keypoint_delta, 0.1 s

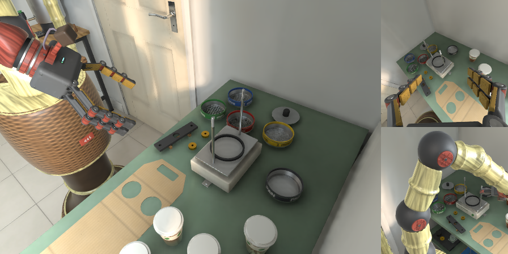R -157 324 422, 69 71 15, 8 13 -99, 118. Base. Camera 675, -5 69 72, 100 7 0

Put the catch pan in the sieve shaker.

R557507518508518476474508474 B500500500
